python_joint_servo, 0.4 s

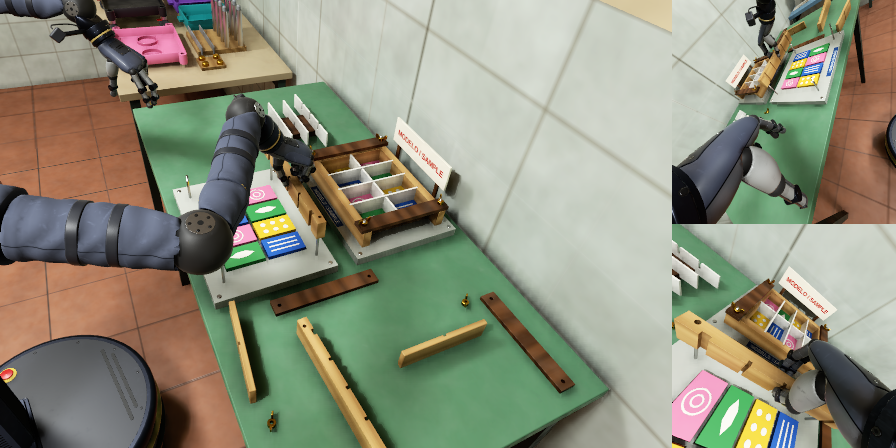R joints 81 36 -79 90 49 -78 66, 657 -172 129, 2 2 -100, 98 -20 2, 14, tips 15 32 124, 24 62 125, 7 62 125, -10 42 56, -22 41 51. L joints 119 77 -117 117 109 -53 -21, 460 270 173, 1 0 -100, -57 82 -1, 96, tips 15 9 124, 24 -102 125, 6 -102 125, -10 -41 66, -21 -39 60. Torso joints 656. Base. Camera 181 -884 801, 48 55 -68, 80 -59 9
right.servo_j([1.408, 0.630, -1.377, 1.571, 0.847, -1.364, 1.159])
right.gripper.move(0.014)
right.move_thumb(0.015, 0.032, 0.124)
right.move_index(0.024, 0.062, 0.125)
right.move_middle(0.007, 0.062, 0.125)
right.move_ring(-0.010, 0.042, 0.056)
right.move_little(-0.022, 0.041, 0.051)
left.servo_j([2.085, 1.339, -2.047, 2.041, 1.897, -0.920, -0.361])
left.gripper.move(0.096)
left.move_thumb(0.015, 0.009, 0.124)
left.move_index(0.024, -0.102, 0.125)
left.move_middle(0.006, -0.102, 0.125)
left.move_ring(-0.010, -0.041, 0.066)
left.move_little(-0.021, -0.039, 0.060)
torso.move(0.656)
base.move(0.000, 0.000, 0.000)

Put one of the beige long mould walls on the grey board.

right.servo_j([1.394, 0.631, -1.380, 1.569, 0.836, -1.352, 1.164])
right.gripper.move(0.000)
right.move_thumb(0.016, 0.051, 0.118)
right.move_index(0.022, 0.052, 0.122)
right.move_middle(0.005, 0.053, 0.121)
right.move_ring(-0.011, 0.042, 0.057)
right.move_little(-0.021, 0.041, 0.051)
left.servo_j([2.085, 1.339, -2.047, 2.042, 1.897, -0.920, -0.361])
